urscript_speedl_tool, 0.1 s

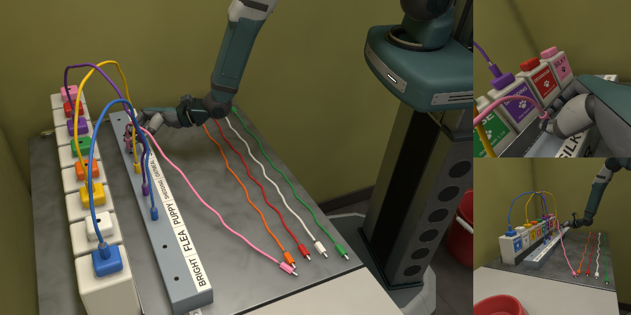R -261 636 841, -65 41 -64, -71 -1 70, 3, tips 15 34 125, 16 58 126, 7 45 62. Base. Camera 726, 1 64 77, 100 -1 0

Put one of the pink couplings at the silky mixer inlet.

speedl(in_tool([-0.012, -0.001, 0.011, 0.00, 0.00, 0.00]), a=5)
rq_move(255)
set_thumb([0.000, 0.000, 0.000])
set_index([0.000, 0.000, 0.000])
set_middle([0.000, 0.000, 0.000])
set_base([0.000, 0.000, 0.00])
